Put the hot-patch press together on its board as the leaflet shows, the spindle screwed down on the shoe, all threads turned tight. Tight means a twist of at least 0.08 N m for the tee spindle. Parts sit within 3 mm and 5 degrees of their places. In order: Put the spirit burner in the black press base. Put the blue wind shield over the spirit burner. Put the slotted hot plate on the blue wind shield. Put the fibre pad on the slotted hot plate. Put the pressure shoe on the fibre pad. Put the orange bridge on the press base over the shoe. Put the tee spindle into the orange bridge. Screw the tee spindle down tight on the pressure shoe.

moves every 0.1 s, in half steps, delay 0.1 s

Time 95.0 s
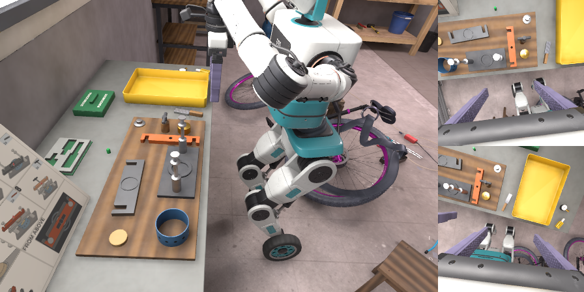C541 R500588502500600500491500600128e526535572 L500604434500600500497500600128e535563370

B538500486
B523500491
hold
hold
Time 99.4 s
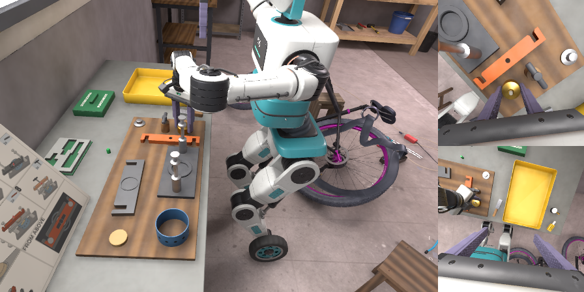C541 R491588514500600500494500600128e517537582 L478660455500600500414500551048e500578385

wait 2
L500490500
L500476500
L500448497
L498422496
L494406488
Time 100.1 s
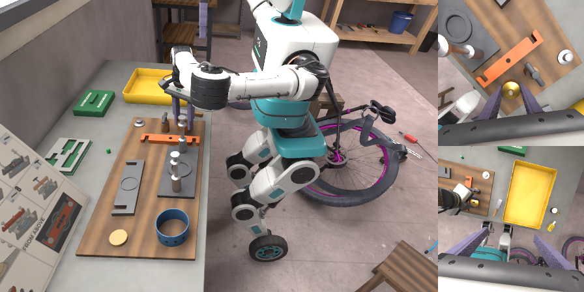C541 R491588514500600500494500600128e517537582 L478654455500600500414500551048e501576384

L490404480e519452489
L482410464
L473422449500496500500
L465448430500492500500
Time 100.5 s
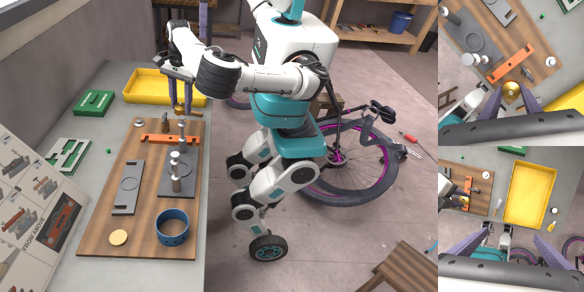C541 R491588514500600500494500600128e517538582 L475634450500600500414500551048e505566381

L459474416498486499500
R500500500 L458498410498484499500
L461514410499482502500
L472522405499480502500e536512457
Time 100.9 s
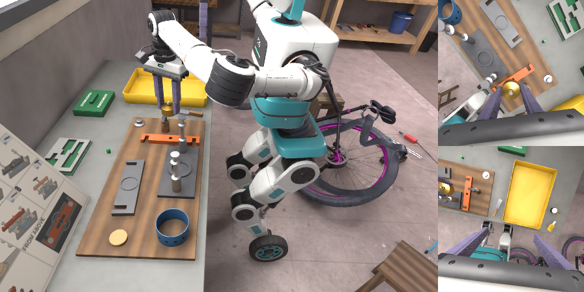C541 R491588514500600500494500600128e517537582 L467627433501600501410501543048e511566373

L487526405499480502500
L517530412499480502500
L545536424498480499500
L563542440498482499500
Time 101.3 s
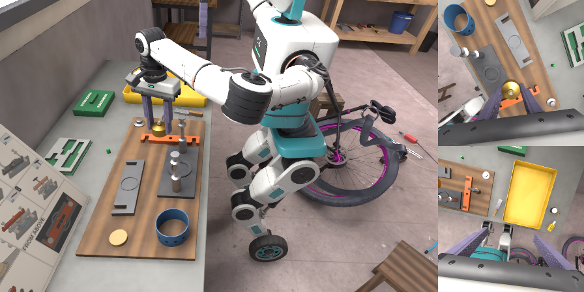C541 R491588514500600500494500600128e517537583 L465633413500600500404500529048e520570362

L567552455500484500500
L552564472500486500500
L533570483500490497500
L516560492500494497500
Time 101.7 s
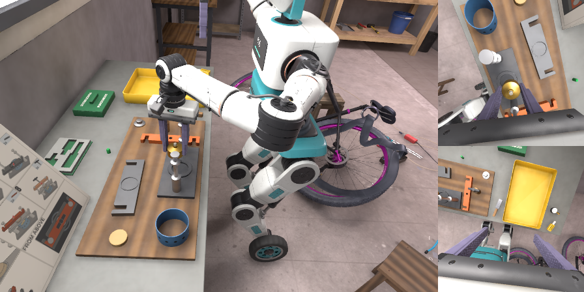C541 R491588514500600500494500600128e517537583 L477644403499600500401499517048e534577352

L504540498
L500520500
hold
L500502500
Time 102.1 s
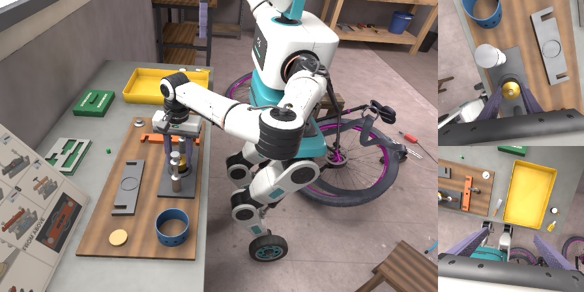C541 R491588514500600500494500600128e517537583 L479653402500600500401500514048e535580351

L500500500
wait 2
L500502500
L500504500
L500510500
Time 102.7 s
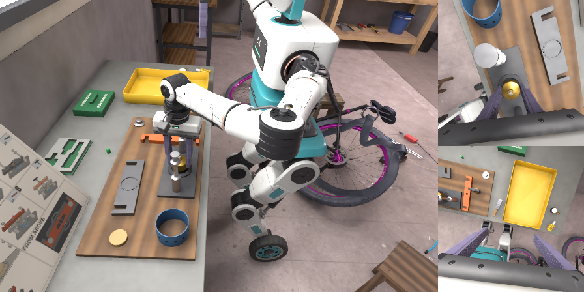C541 R491588514500600500494500600128e517537583 L479654402500600500401500514048e535580351

L500514500
L500512500
L500508500500500500518
hold
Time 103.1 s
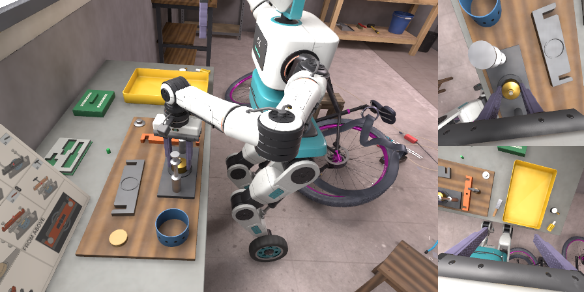C541 R491588514500600500494500600128e517537583 L479656402500600500401500514048e534581351

hold
hold
hold
hold
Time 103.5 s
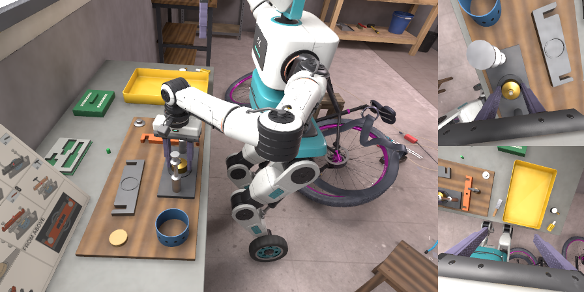C541 R491588514500600500494500600128e517537583 L479657402500600500401500514065e534581351

hold
hold
L500490500e504488498
L501480496
L502464481
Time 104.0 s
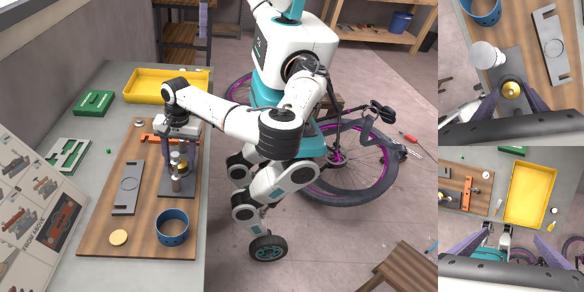C541 R491588514500600500494500600128e517537583 L479655401500600500401500514066e535580351

L500456460500500500540
L501462436500500500540
L502478416500500500540
L503488407500500500529
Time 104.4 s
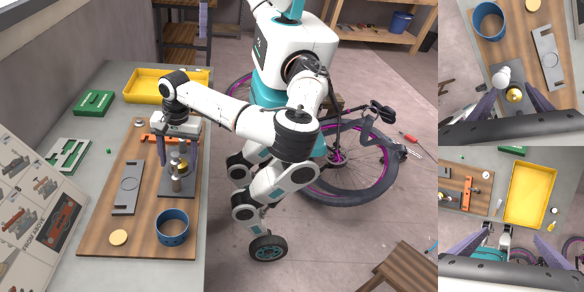C541 R491588514500600500494500600128e517537583 L480647391500600500401500514090e540579349

L502490406
L502488406
L502490406
L503490407
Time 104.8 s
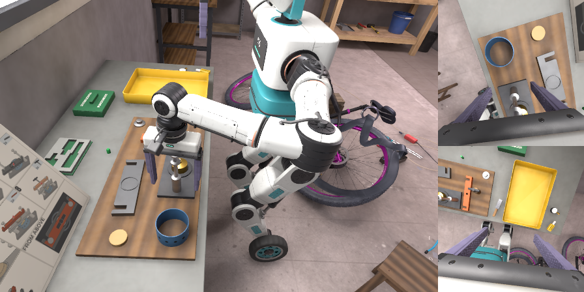C541 R491588514500600500494500600128e517537583 L480645370500600501401500514108e550581345

L502490408
L501494413
L503502424
L501514453
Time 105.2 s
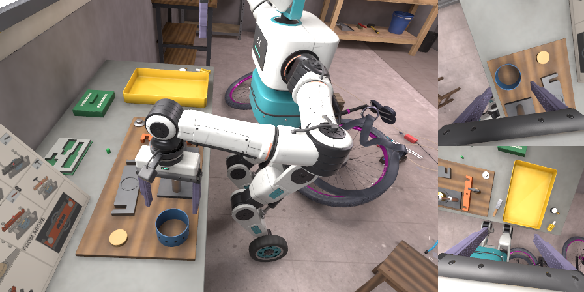C541 R491588514500600500494500600128e517537583 L480643351500600501401500514108e555582344

L499524482
L500520497
hold
hold
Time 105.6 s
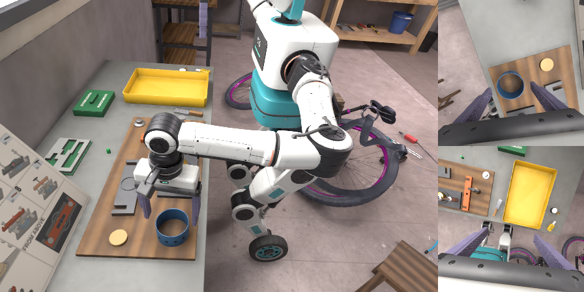C541 R491588514500600500494500600128e517537583 L480647347500600500401500514108e555583344

hold
L502512501
L502526501
L502538501
L502544501
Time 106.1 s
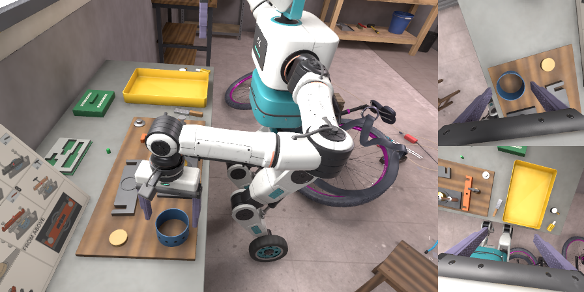C541 R491588514500600500494500600128e517537583 L481650347500600500401500514108e556584344

L502536501
L500522500
L500510500
hold
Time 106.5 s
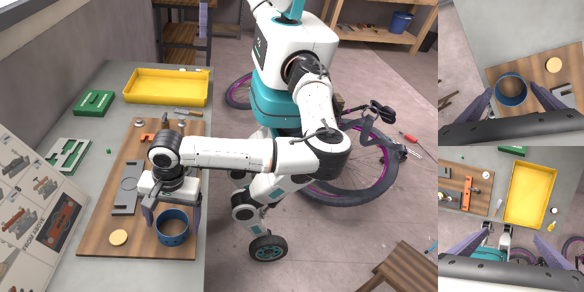C541 R491588514500600500494500600128e517537583 L481657347500600500401500514108e556585344

hold
L500500500500500500465
hold
hold
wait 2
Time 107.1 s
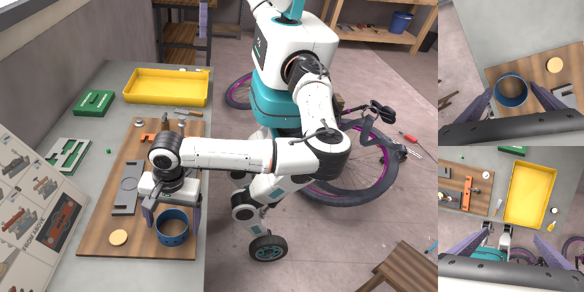C541 R491588514500600500494500600128e517537583 L481658347500600500401500514104e556585344

hold
hold
hold
L500490500
L500474500e502490501
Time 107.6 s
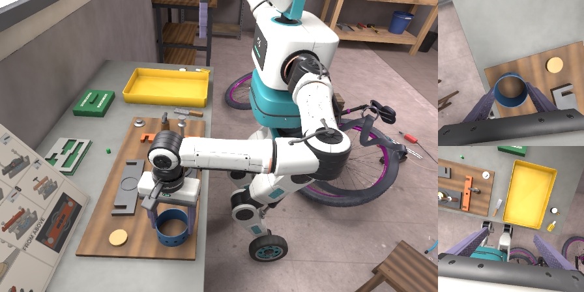C541 R491588514500600500494500600128e517537583 L481658347500600500401500514083e556585344

L503444502e503484502
L505416506
L513402515
L523400525
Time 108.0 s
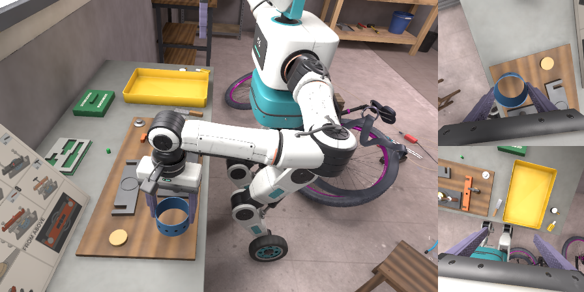C541 R491588514500600500494500600128e517537583 L482644348499600500401499514083e557582344

L538410539
L548422552
L553438568
L548452582
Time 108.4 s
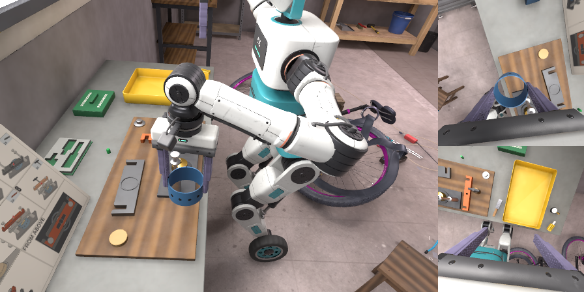C541 R491588514500600500494500600128e517537583 L490625357499600500401499514083e560581344

L528458592
L502458597
L475462599e432456516
L457470596
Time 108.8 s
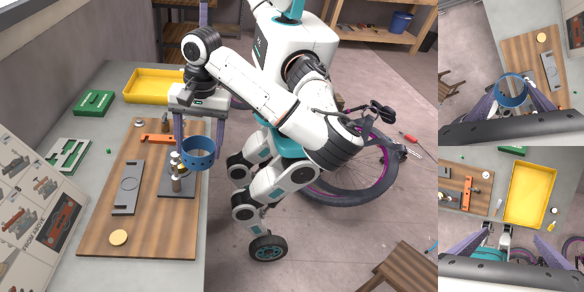C541 R491588514500600500494500600128e517537583 L495616377500600499401500514083e558578344

L446490590
L443518585
L453556568
L466584547
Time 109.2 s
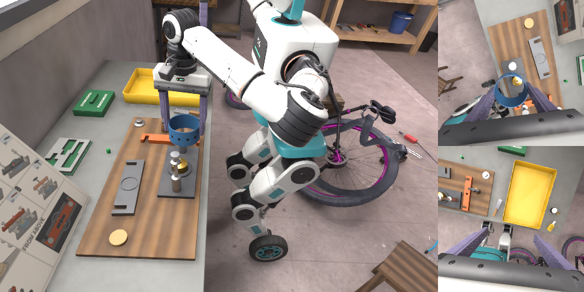C541 R491588514500600500494500600128e517537582 L483616396501600500401501514083e541570350

L481602528
L489608514e494526498
L495604506
L499592502
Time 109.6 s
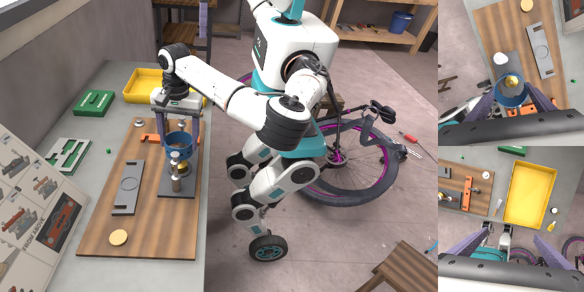C541 R491588514500600500494500600128e517537583 L480638402501600500401501514083e535574352

L500570500
L500546500
L500522500
L500508500
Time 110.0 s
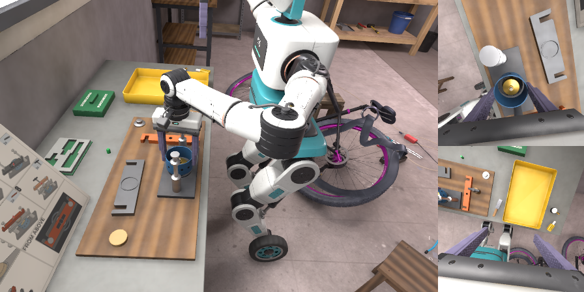C541 R491588514500600500494500600128e517537583 L479651402500600500401500514083e535579351

hold
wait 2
L502502501
L503504502
L502510501
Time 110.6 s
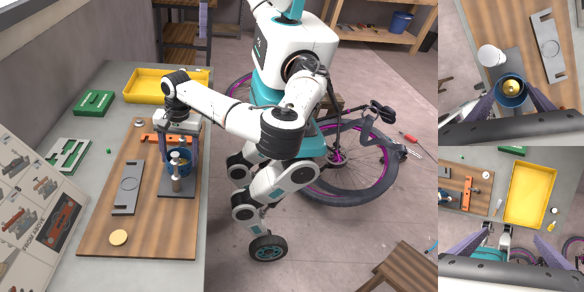C541 R491588514500600500494500600128e517537583 L480652402500600500401500514083e535580351

L500514500
L500512500
L500506500500500500517
hold
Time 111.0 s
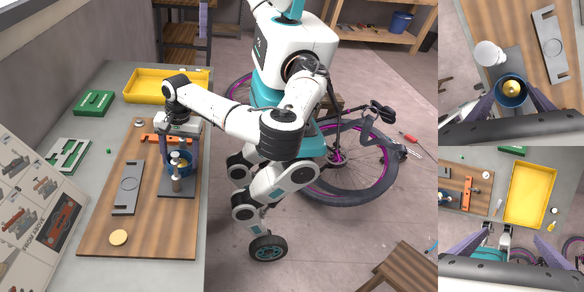C541 R491588514500600500494500600128e517537583 L480654402500600500401500514083e535581351

hold
L500500500
hold
hold
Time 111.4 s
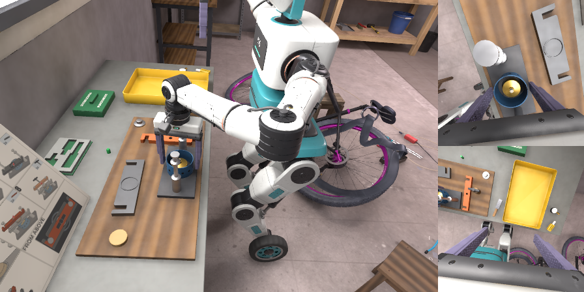C541 R491588514500600500494500600128e517537583 L480655402500600500401500514100e535581351

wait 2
L500490500
L500476500
L495448496500498500500
L486426492500494500500
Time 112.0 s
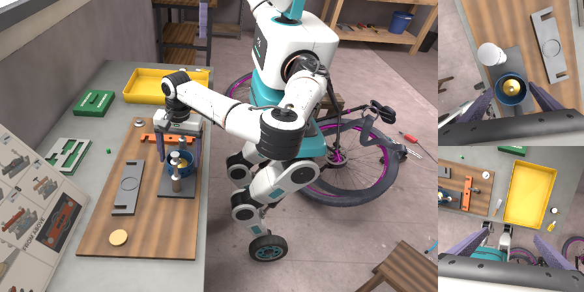C541 R491588514500600500494500600128e517537583 L480651402500600500401500514100e535580351

L462432481500492500500e483474512
L436454469500488500482e471476518
L420488459498486499500e464490520
L416518456500486500500e456504524
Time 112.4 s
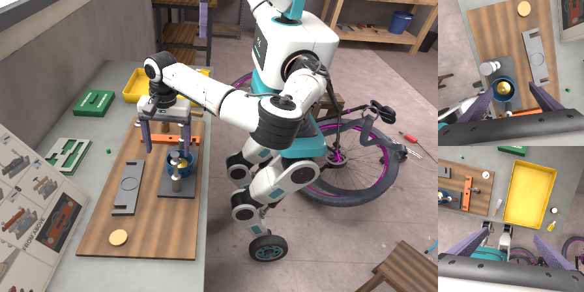C541 R491588514500600500494500600128e517537583 L470638397500600501400500506100e532575353

L413538456499486502500e454508528
L414542457498488503500
L420544459498490503500
L432544463499492502500
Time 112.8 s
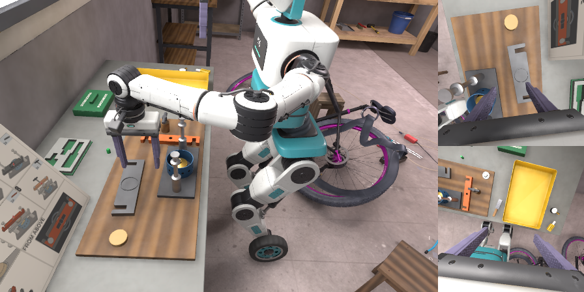C541 R491588514500600500494500600128e517537583 L451646388501600500400501497082e522576359

L459542478
L483536492
L497522498
L498510499
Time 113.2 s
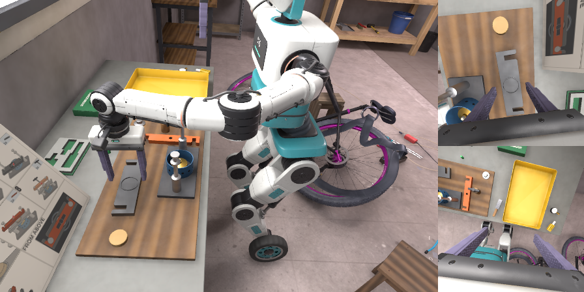C541 R491588514500600500494500600128e517537583 L444654384501600500400501494082e516580364

hold
hold
hold
L500508500
L500518500
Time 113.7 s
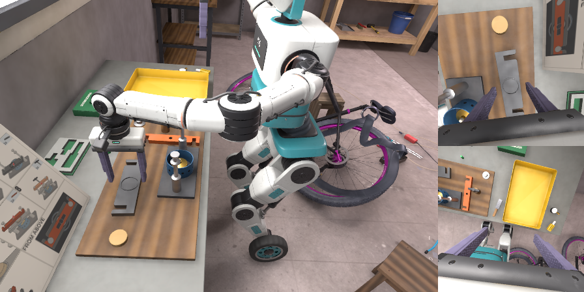C541 R491588514500600500494500600128e517537583 L444654384500600500400500494082e516581364

L500528500
L500532500
L500524500
L500516500
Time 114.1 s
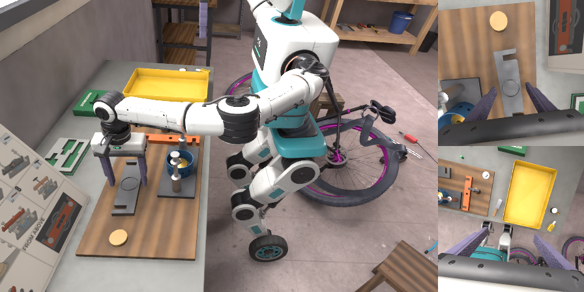C541 R491588514500600500494500600128e517537583 L444660384500600500400500494082e515583364

hold
hold
L500498500500500500466
hold
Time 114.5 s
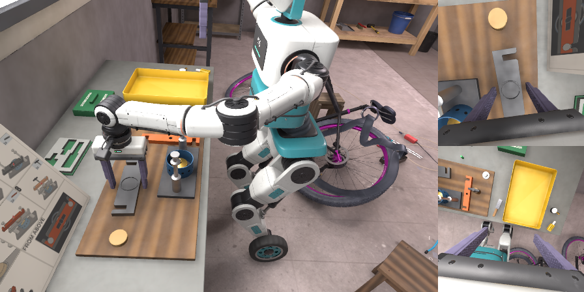C541 R491588514500600500494500600128e517537583 L444662384500600500400500494082e515584364

L500500500
hold
hold
hold
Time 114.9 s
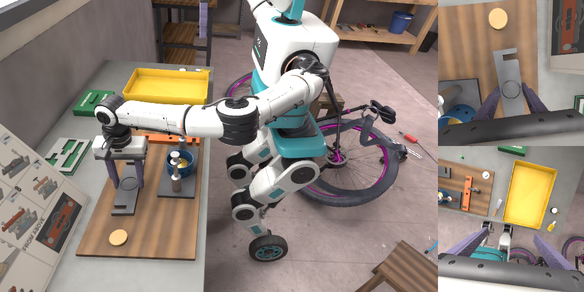C541 R491588514500600500494500600128e517537583 L444662384501600500400501494060e515584364

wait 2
L497490500
L497476500
L499444502
L502416501
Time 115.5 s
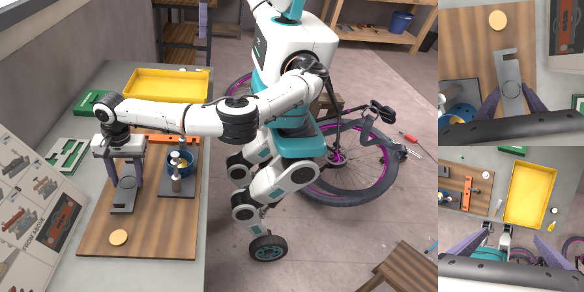C541 R491588514500600500494500600128e517537583 L444659384501600500400501494060e515583364

L502396501500502500500
L506392499500502500500
L512394501e510454500
L522398501500502500500e514454498
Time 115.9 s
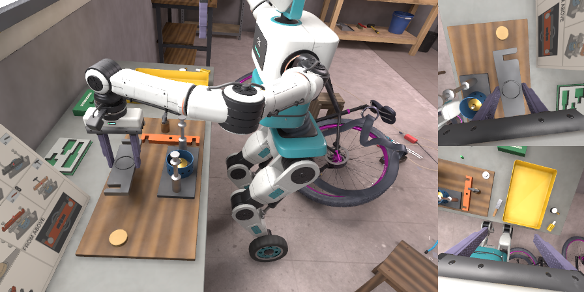C541 R491588514500600500494500600128e517537583 L444637384500600500400500495060e516576364

L538404504
L555414507500502500500
L577436508500502500500
L594460509
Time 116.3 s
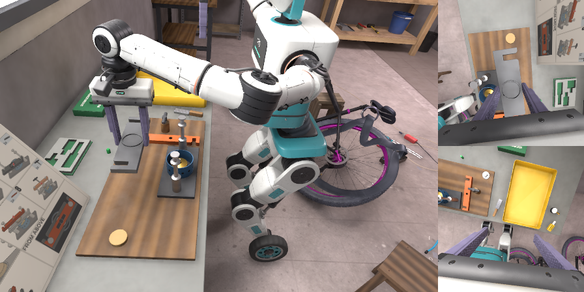C541 R491588514500600500494500600128e517537583 L454618385499600500400499497060e522567361

L601486509501502498500
L603502511
L603514513501502498500
L602522515
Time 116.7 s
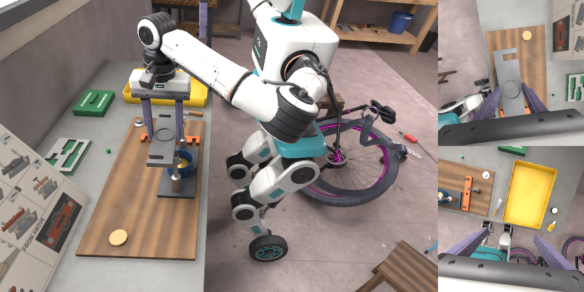C541 R491588514500600500494500600128e517537583 L476615387499600500400499498060e537569352

L598528520501502496500e565522474
L588536530501502496500
L550550546501502498500
L513562558501502498500
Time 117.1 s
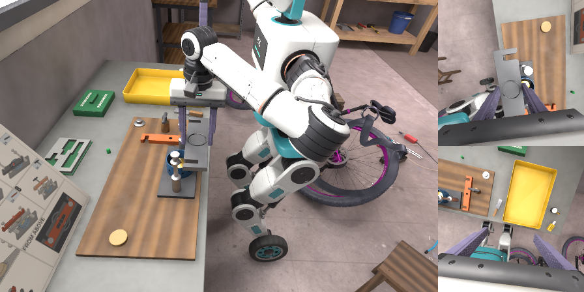C541 R491588514500600500494500600128e517537583 L495623392499600499400499499060e551575346

L488570551
L482570537501502498500
L488558519
L494540508
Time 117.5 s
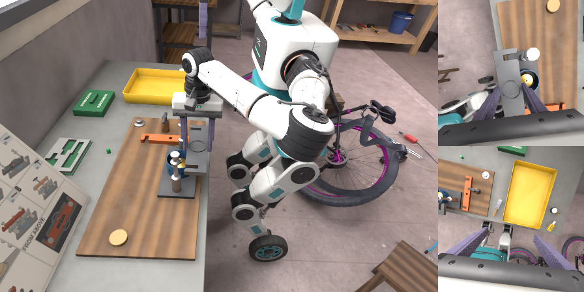C541 R491588514500600500494500600128e517537583 L493638401501600500400501501060e545577347

L499520502
hold
hold
hold
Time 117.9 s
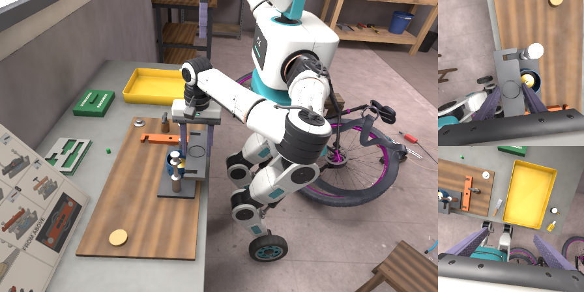C541 R491588514500600500494500600128e517537583 L493642402500600500400500501060e545578347

hold
L496498499
L490498500
L483498499
L477498500e485490506
L473496502e481488508
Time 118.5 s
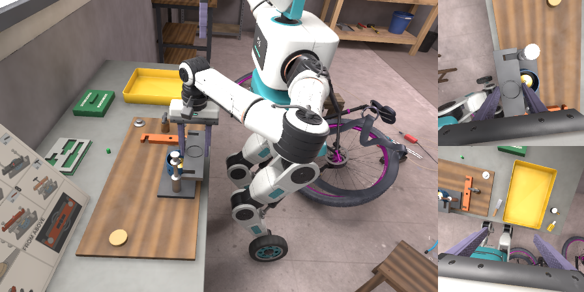C541 R491588514500600500494500600128e517537583 L491642401500600500400500501060e543578348

L472496501499500502500
L472500501
L472502501
L473502499
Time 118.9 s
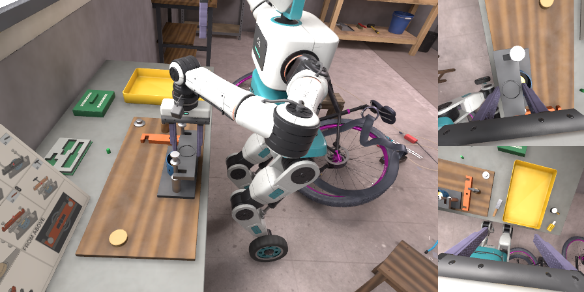C541 R491588514500600500494500600128e517537583 L485642402500600500400500501060e539576350

L477502500
L486502499
L493502500
hold
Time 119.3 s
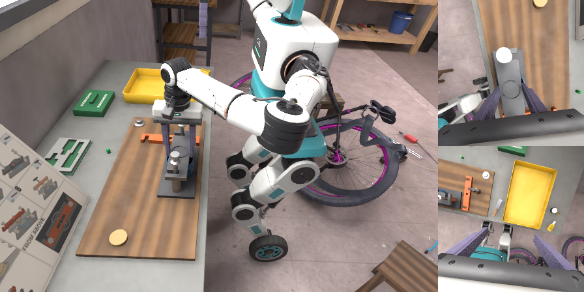C541 R491588514500600500494500600128e517537582 L480644402500600500400500501060e536576351

L500504500500500500514
hold
hold
hold
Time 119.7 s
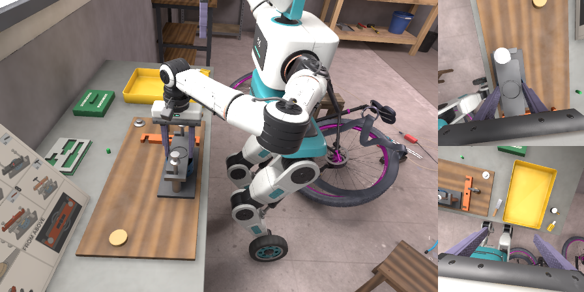C541 R491588514500600500494500600128e517537582 L480644402500600500400500501060e535576351

hold
hold
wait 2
L500490500
L500476500
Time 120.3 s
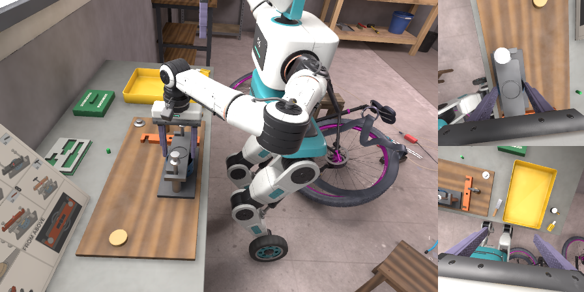C541 R491588514500600500494500600128e517537583 L480644402500600500400500501074e535576351

L489452494
L474434488500500500492
L448450473
L427482457e471484518
